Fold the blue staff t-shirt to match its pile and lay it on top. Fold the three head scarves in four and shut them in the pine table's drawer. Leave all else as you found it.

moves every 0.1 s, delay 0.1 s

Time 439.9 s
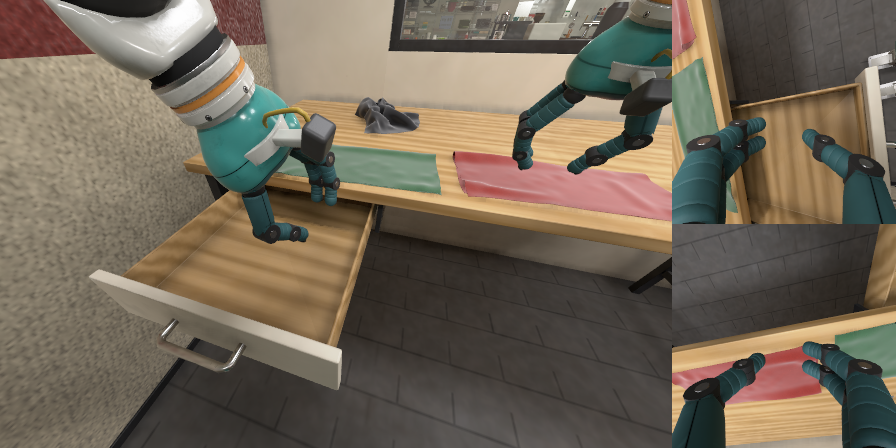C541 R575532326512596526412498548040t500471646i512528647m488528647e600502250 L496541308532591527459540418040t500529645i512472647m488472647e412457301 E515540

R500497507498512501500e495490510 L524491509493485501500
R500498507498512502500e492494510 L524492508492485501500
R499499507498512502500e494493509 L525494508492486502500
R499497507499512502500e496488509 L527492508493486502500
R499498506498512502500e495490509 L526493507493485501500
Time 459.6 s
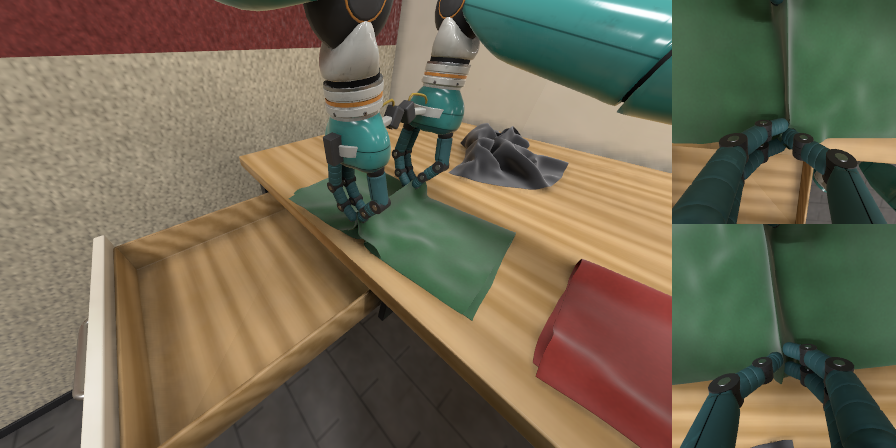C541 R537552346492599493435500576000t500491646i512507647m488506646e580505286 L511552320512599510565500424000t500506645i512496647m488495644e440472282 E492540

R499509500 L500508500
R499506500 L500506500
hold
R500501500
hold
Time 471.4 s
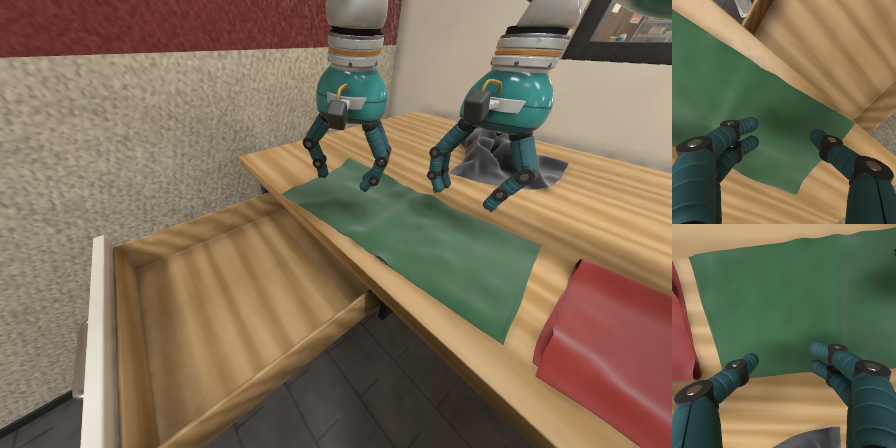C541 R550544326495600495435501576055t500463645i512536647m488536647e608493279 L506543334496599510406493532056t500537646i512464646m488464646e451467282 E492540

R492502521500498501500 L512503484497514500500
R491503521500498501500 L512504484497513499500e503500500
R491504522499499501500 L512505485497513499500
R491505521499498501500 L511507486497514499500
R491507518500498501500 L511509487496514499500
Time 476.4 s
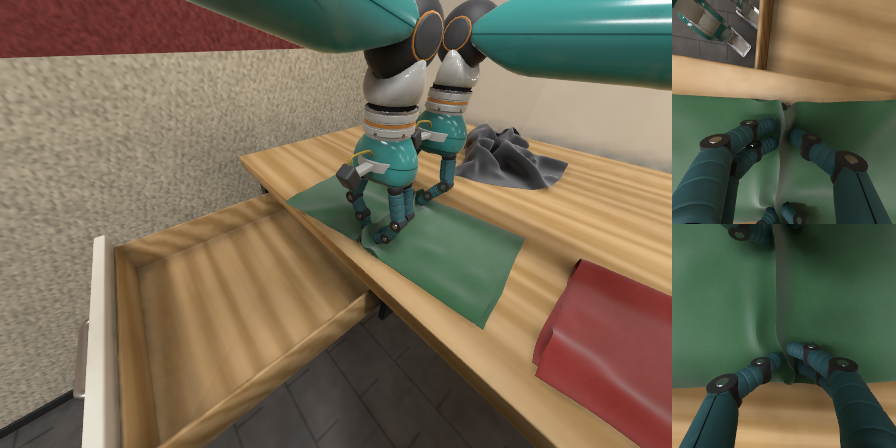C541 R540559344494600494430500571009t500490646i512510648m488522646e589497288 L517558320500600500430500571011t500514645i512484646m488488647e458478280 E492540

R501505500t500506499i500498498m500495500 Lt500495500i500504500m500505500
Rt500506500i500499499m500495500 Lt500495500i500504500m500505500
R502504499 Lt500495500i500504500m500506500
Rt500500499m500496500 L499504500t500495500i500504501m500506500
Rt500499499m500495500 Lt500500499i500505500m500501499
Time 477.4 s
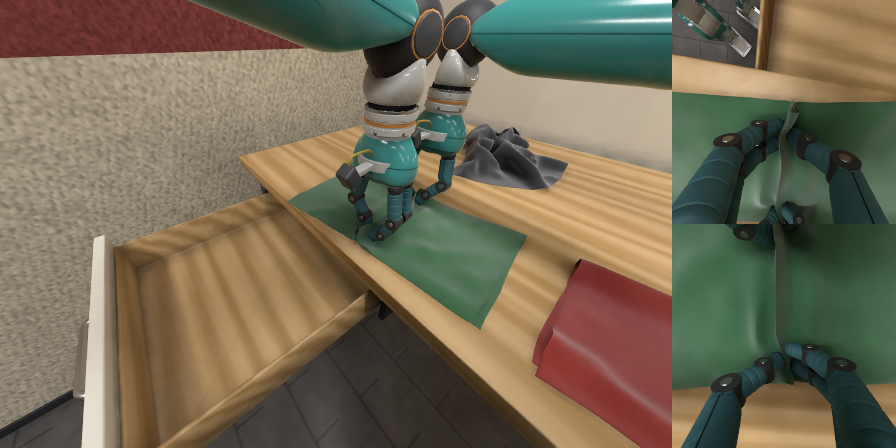C541 R540559344494600494430500571003t500492646i512509647m488515647e589497288 L517558320500600500430500571002t500511646i512492647m488492647e457478280 E492540

Rt500519490i500484493m500486495 L500504500t500480489i500514493m500516492
R502504499t500519489m500486494 Lt500481490m500515493
hold
Rm500487495
R501505500
L500504500
hold
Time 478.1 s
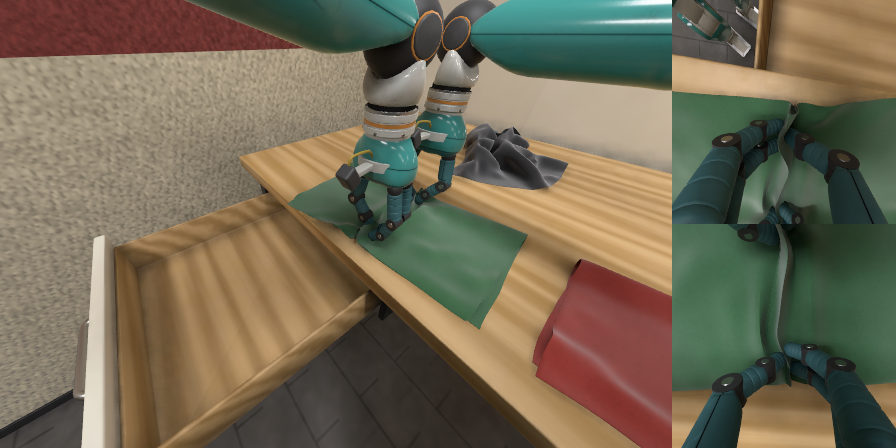C541 R540559343494600494430500571000t500494645i512508647m488514646e589498288 L517558320500600500430500571000t500508645i512493646m488494646e458478280 E492540

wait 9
R502504500
hold
hold
R501505500
L499503500
hold
hold
R502500500500500500500 L500499500
R502495500 L500494500
R501488500501500500500 L500487500501500501500
R501482500502500501500 L500482500502501501500
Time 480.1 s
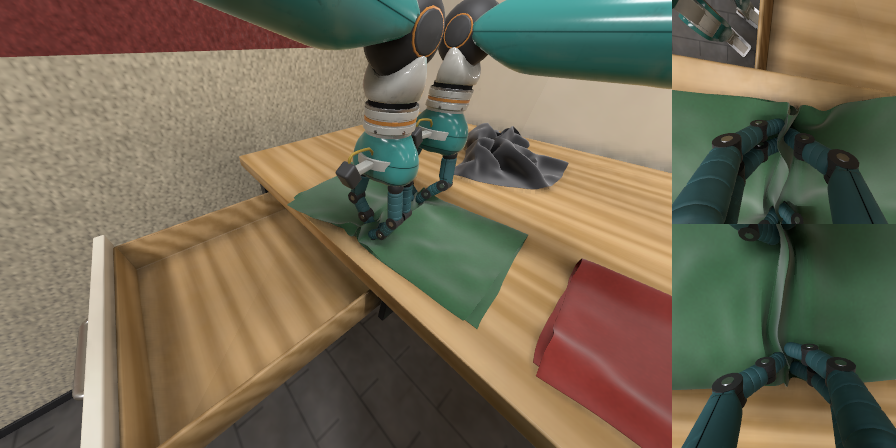C541 R540558343494600494430500571000t500494645i512508647m488513646e590497287 L517557320500600500430500571000t500507645i512493646m488494646e457477280 E492540

R501481499 L499482499
R500482500501501501500 L500482499501500501500
R500481501502501501500 L500482500501500501500
R501482500 L500483500501501501500
R501486500501500500500 L500486499
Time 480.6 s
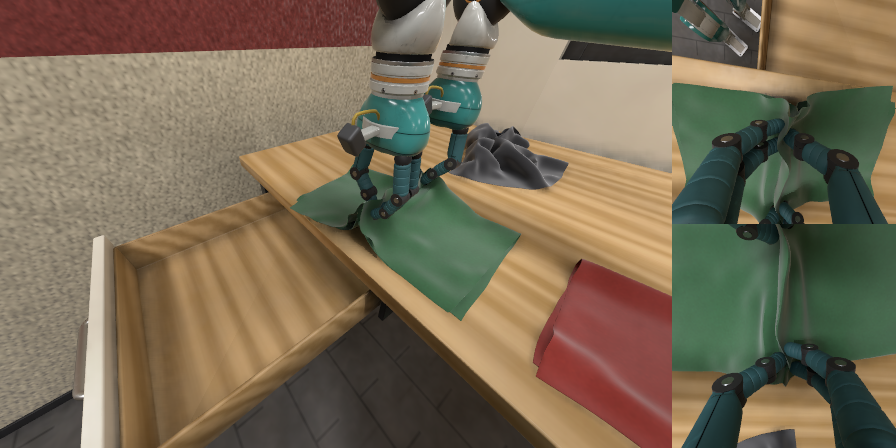C541 R540547343492600498431496572000t500494645i512508647m488513646e593493288 L517547320498600504431496572000t500507645i512493646m488494646e455470282 E492540

R500490500 L500490499
R500495500
L500500500
hold
hold
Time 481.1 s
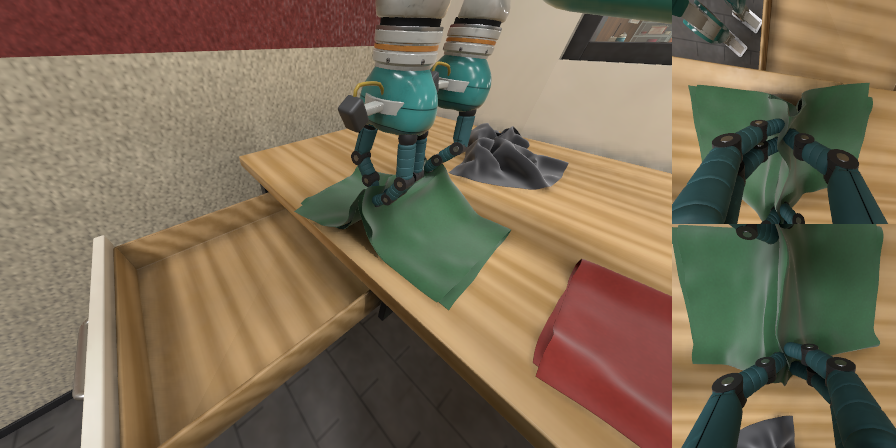C541 R541542343492600499431495572000t500494645i512508647m488513646e594491288 L517542320498600504431495572000t500507645i512493646m488494646e455468282 E492540

R500497500501501501500 L499496500501500500500
R500492500 L499491500502500501500
R501485499501500501500 L500484500502501501500e500486501
R501479500502501501500 L501479499502501501500
R501476500503501501500 L500477499502501502500
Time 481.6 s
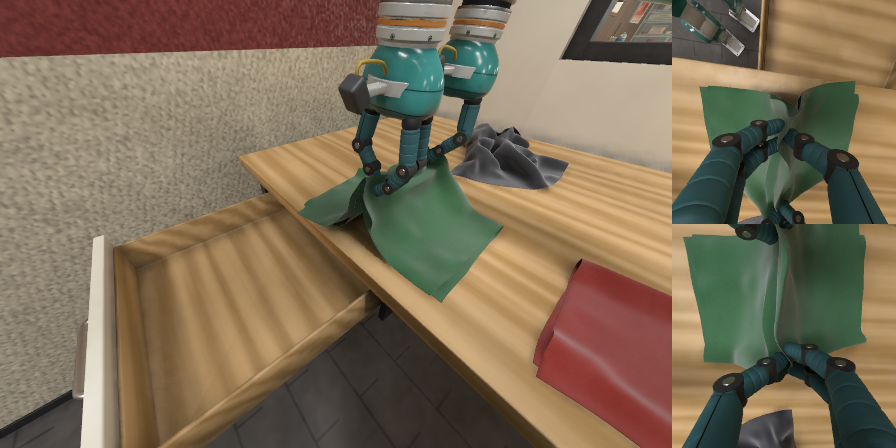C541 R541537343490600501432493573000t500496644i512508647m488510644e596490288 L517536320497600507432493573000t500507645i512493646m488494646e454464282 E492540

R501476500503501501500t500517491 L500476499502501502500
R501477500503501502500 L500476499503501501500
R500477500502501502500 L500476499503501501500
R500477500502501501500i500484492 L500477499502501502500
R501476500503502501500 L499476500502501502500
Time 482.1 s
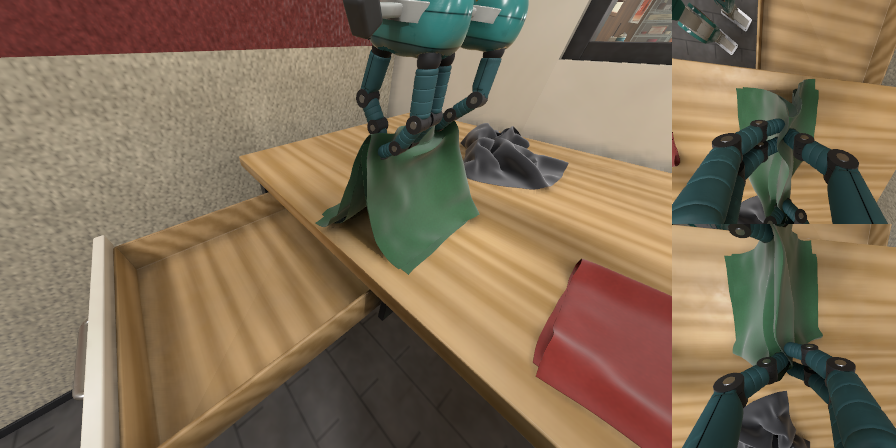C541 R540523343487599506434487574000t500496645i512508647m488510645e599485288 L517523320494599513434487574000t500507645i512493646m488494646e453456282 E492540

R501475500503502502500 L500475500503501502500e500481498
R501476500502501502500 L500476499503501502500e501481497
R501477500502501501500 L500476499503501502500
R500477500503501501500 L500476499
R500483500502501501500 L499484499501500501500
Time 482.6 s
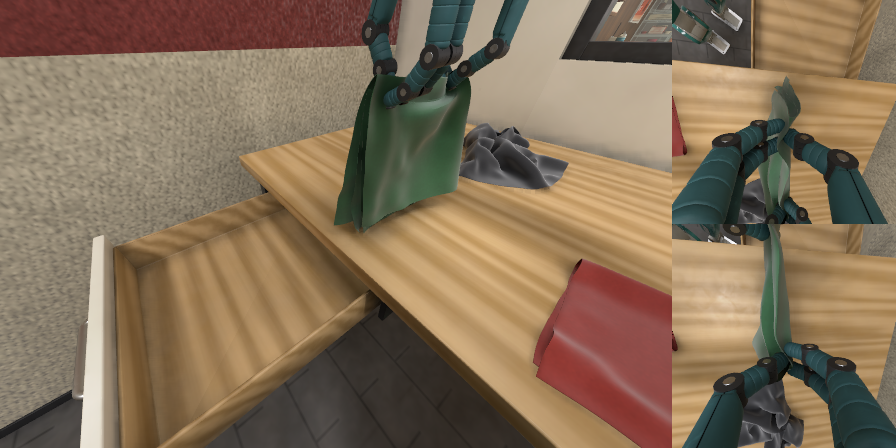C541 R541509343484598512436481574000t500496644i512508647m488510645e600480288 L517509320491598518436480574000t500507645i512493646m488494646e454446280 E492540

R501489500 L499489500502500501500
R501495501 L500494500
hold
hold
hold
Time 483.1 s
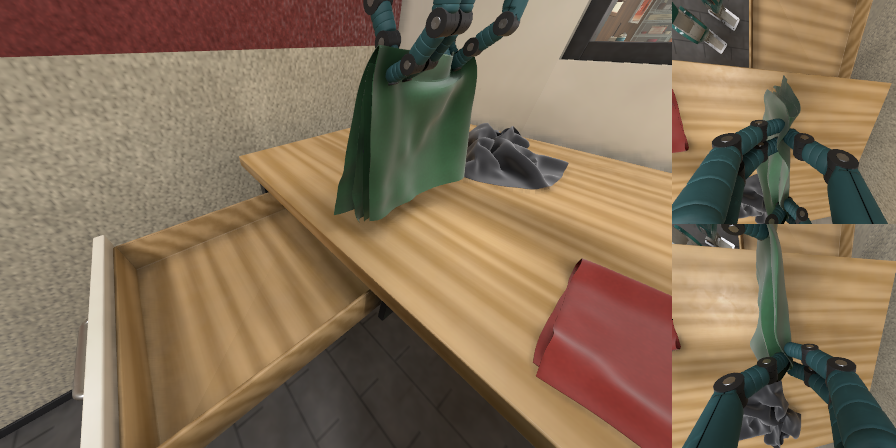C541 R541505343484598513437479575000t500496644i512508647m488510645e601477289 L517505320490597520436478574000t500507645i512493646m488493647e454443280 E492540

hold
hold
hold
L500501500
hold
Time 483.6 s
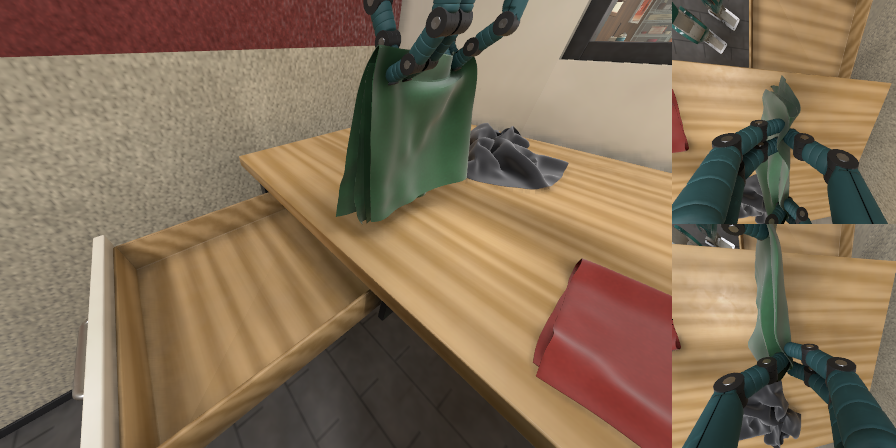C541 R541505343484598513437479575000t500496644i512508647m488510645e601477289 L517505320490597520436478574000t500507645i512493646m488494647e454443280 E492540

hold
hold
hold
hold
hold
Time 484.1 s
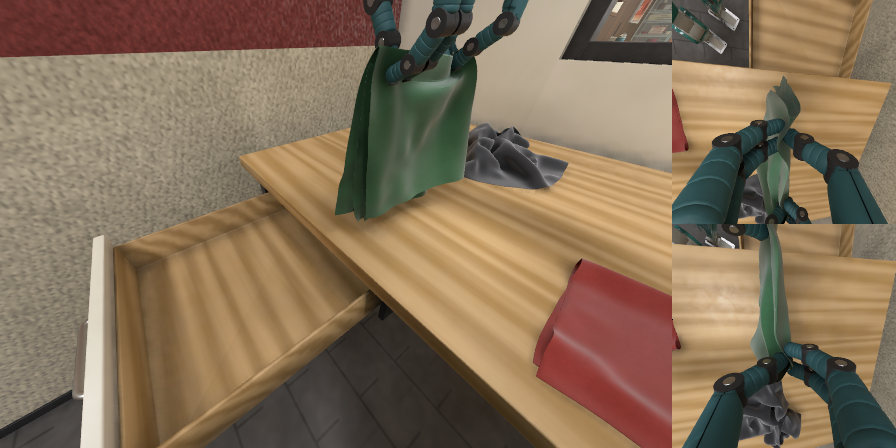C541 R541505343484598513437479575000t500496644i512508647m488510645e601477289 L517505320490597520436478574000t500507645i512493646m488494647e454443280 E492540

hold
hold
hold
hold
hold
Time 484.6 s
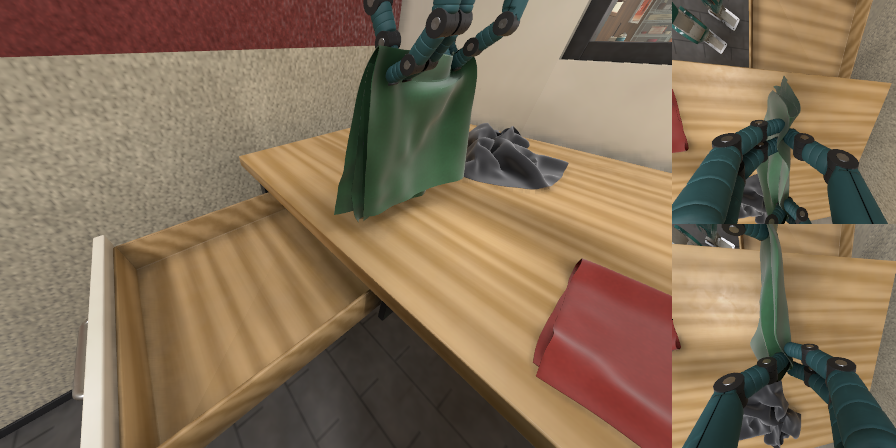C541 R541505343484598513437479575000t500496644i512508647m488510645e601477289 L517505320490597520436478574000t500507645i512493646m488494647e454443280 E492540

hold
hold
hold
hold
hold
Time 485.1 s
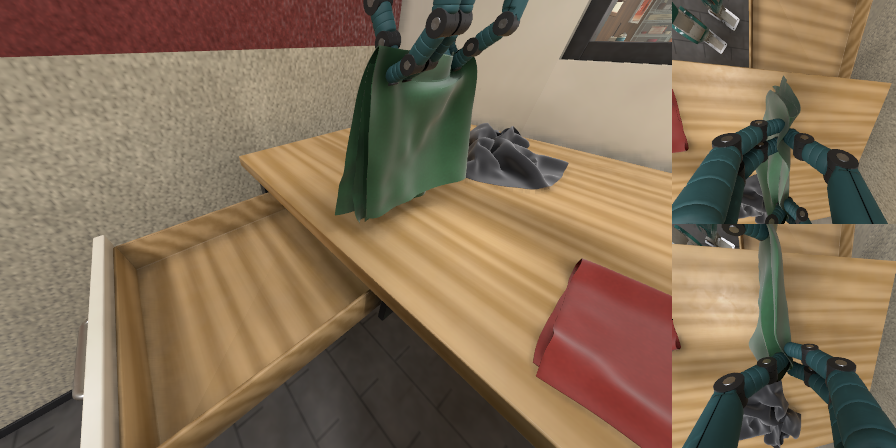C541 R541505343484598513437479575000t500496644i512508647m488510645e601477289 L517505320490597520436478574000t500507645i512493646m488494647e454443280 E492540

hold
hold
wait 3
R496501501501500501500 L495500500
R490501501 L489501501501500501500
R482501502502500501500 L481501503501500502500
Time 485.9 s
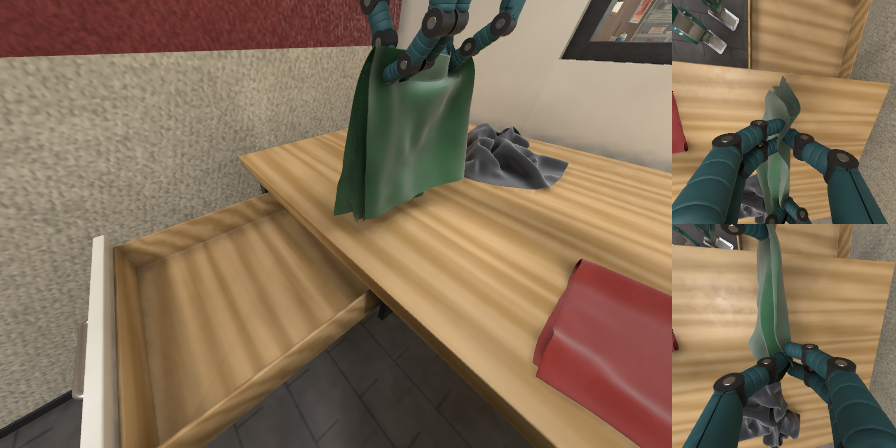C541 R539505344483597514437478575000t500496644i512508647m488510645e600478289 L515505320490597520436478574000t500507645i512493646m488493647e453443280 E492540

R476500503503500502500 L475501504502501502500
R473501504503500502500 L472501504502501503500
R472501503503500502500 L472500503502500503500e479494498
R472500503503500502500 L472500503502500503500e479493497
R473500503503500503500 L472500504503500503500
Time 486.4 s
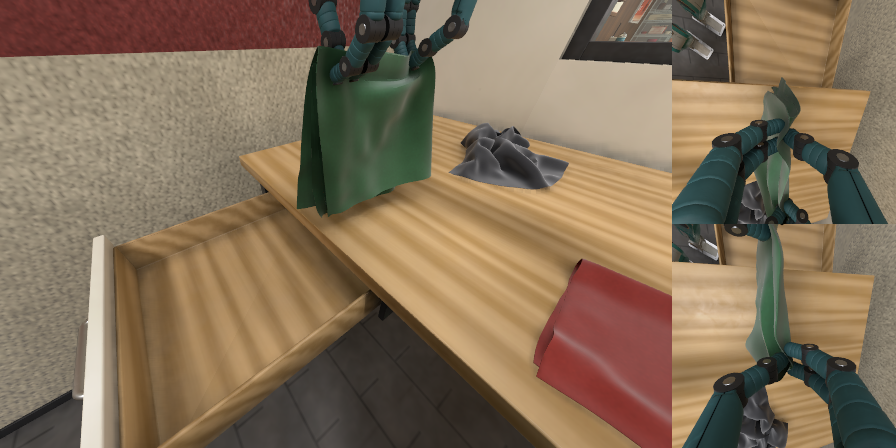C541 R526505345479596519438472573000t500496644i512508647m488510645e593479292 L502505322485596524438472573000t500507645i512493646m488494647e443441280 E492540

R473501503503501503500 L472501504503500503500
R473501503503500502500 L473500503502500503500
R473501503503500502500 L472500503502500503500
R473501502503500503500 L472500503502500503500
R473500502504500503500e485499504 L472500503502500503500
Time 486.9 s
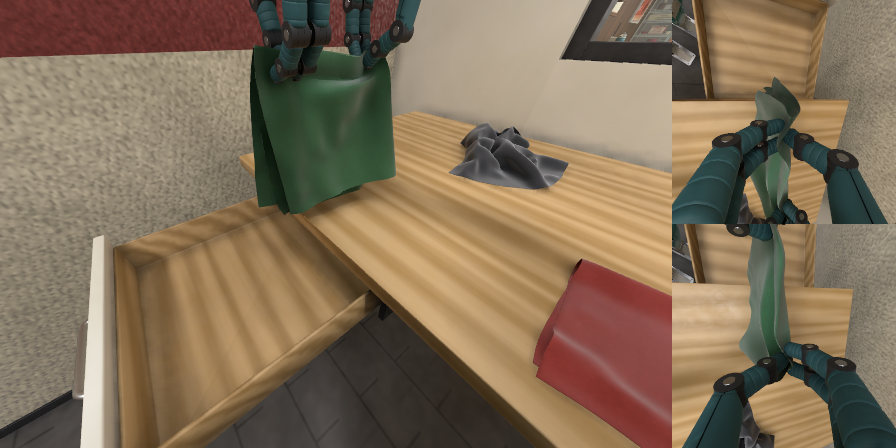C541 R510505347475594524440466572000t500496644i512508647m488510645e584480295 L486505324480594528440466572000t500507645i512493646m488493647e431440278 E492540

R473500502504500502500 L473500503502500503500
R473500502503501502500 L473500503503500503500
R473501502503501503500 L472500503503500503500e481495492
R473500502503500503500 L472500502502500503500
R474500501503500502500 L472500502502500503500
